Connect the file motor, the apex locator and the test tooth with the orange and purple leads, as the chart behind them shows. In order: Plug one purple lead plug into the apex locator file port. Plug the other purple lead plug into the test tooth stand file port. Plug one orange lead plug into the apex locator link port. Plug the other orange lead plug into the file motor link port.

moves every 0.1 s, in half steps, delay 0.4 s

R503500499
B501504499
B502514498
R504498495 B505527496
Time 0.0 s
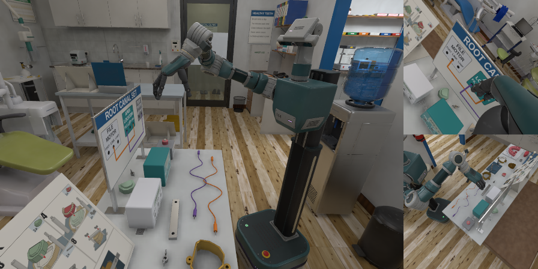C525 R476549440500600499406500467096t515488623i521606624m504606625r487607622l472604602e516532524

B507540494
B509551493
B510557492
B511560491
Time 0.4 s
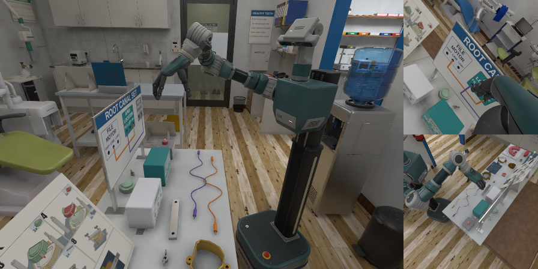C525 R476549439500600499406500467096t515488623i521606624m504606625r487607622l472604602e517532522

B510558491
B509554492
B508545494
B506535495
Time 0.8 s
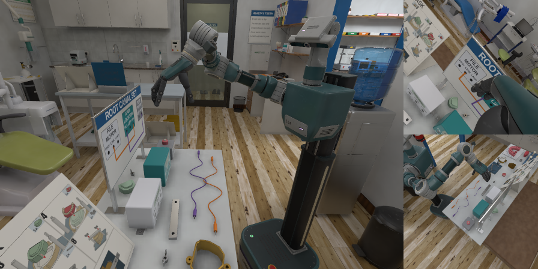C525 R479549418500600499405500469096t515488623i521606624m504606625r487607622l472604602e521532504

B504522496
B502509498
hold
hold
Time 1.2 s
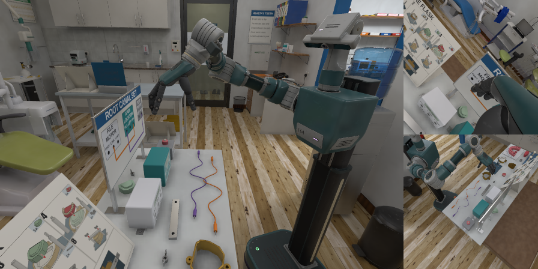C525 R482549400500600499404500471096t515488623i521606624m504606625r487607622l472604602e525532484

R502500501
hold
hold
hold
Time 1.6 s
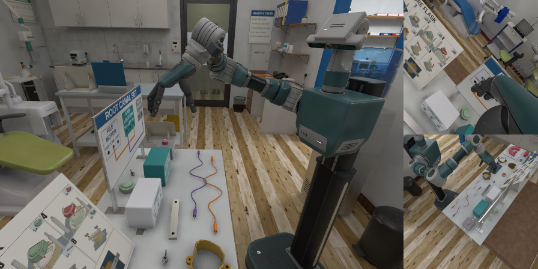C525 R481549397500600499404500472096t515488623i521606624m504606625r487607622l472604602e526532479

hold
hold
Rm500499500
Ri498500500m500485500r500492501l500499501
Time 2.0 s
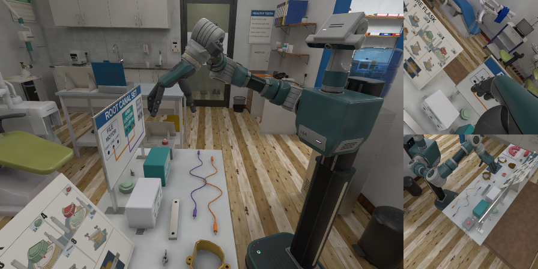C525 R481549397500600499404500472096t515488623i521606624m504606625r487607622l472604602e526532479

Ri496500500m500453485r500462496l502480507
Ri495500500m501445465r502437471l505448498
Rm502460454r502448450l507438471
Ri498500500m502483465r502475452l505460452
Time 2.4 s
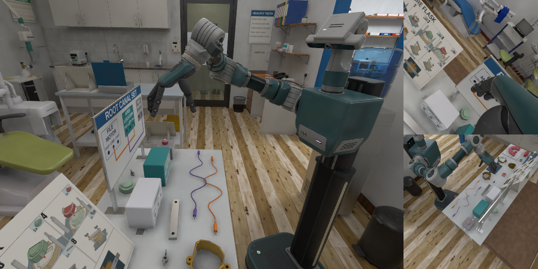C525 R481549397500600499404500472096t515488623i521606624m504605625r487606622l472604602e526532479

Rr501496474l502488464
Rl500501483
hold
R508516497498502499500t500505501i500495501r500500499l500500497
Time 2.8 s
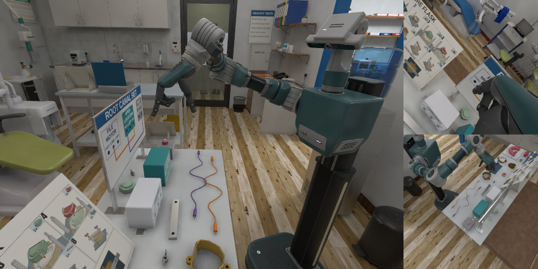C525 R481549397500600499404500472072t515488623i516604624m505546584r489541583l478542588e526532479

R516548498492506499500t500511501i500489501
R522578498486510496500t500512501i500488501
R526596500482514497500t500511499i500488495
R528606496480514496500t500510494i500487487
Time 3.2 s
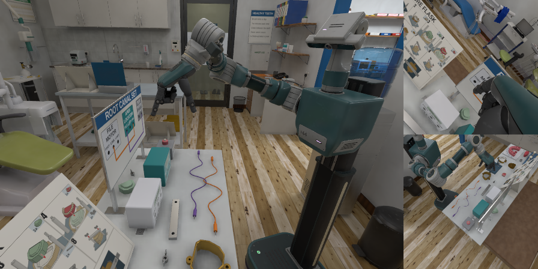C525 R481549397500600499404500472071t515488623i515605624m506543575r490540567l478539561e526532479

R530610495480514496500t500512486i500487483
R529610497482514497500t501511484i501490488
R529610497482514497500t501509488i502490495
R527610498482514497500t501511494i501490499
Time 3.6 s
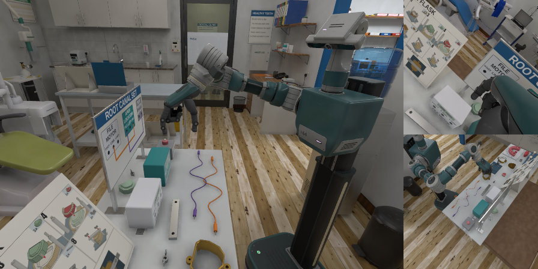C525 R486566397502599488402499480048t515503624i515588622m506543575r490540567l478539560e524541485

R527612498483514499500t501510498i501495500
R527612498483512499500t500504500i500496500
R528612496483512499500
R525610497483512499500t500499500
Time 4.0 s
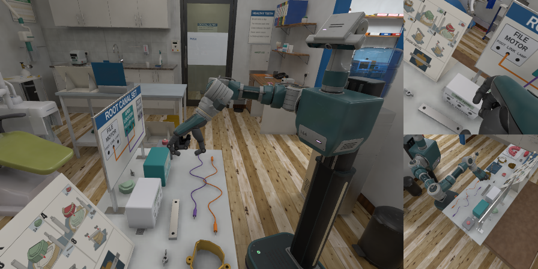C525 R491590396502597475400500490026t517517607i517573608m506543575r490540567l478539560e522554492

R525610497485512500500t500502500
R523600497487510501500t500503500
R520580498488508502500t500501499i500498499m500501499r500501499
R514552497491506501500t500504498i501495498m500500497r500500498l501501498
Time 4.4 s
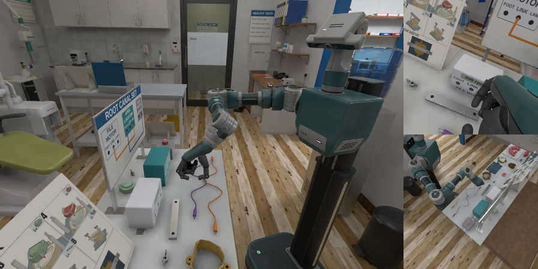C525 R496614395500593462400500500017t517523607i517567608m506543575r490540567l478539560e524569496

R507524499t500501500i500501500m500501500r500501500l501500500
Ri500502501m500500501r500500501
Rr500500501l500500501
hold
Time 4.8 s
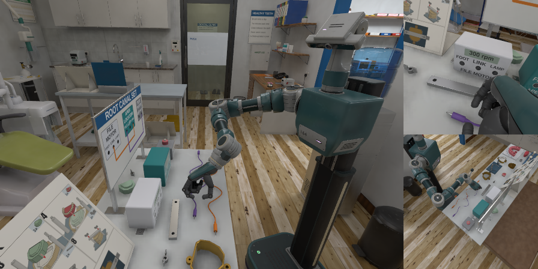C525 R500633395497589454400500506014t517525606i517566607m506543574r490540566l478539560e527583497

hold
hold
R503498499
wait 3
R498510488
R491524481
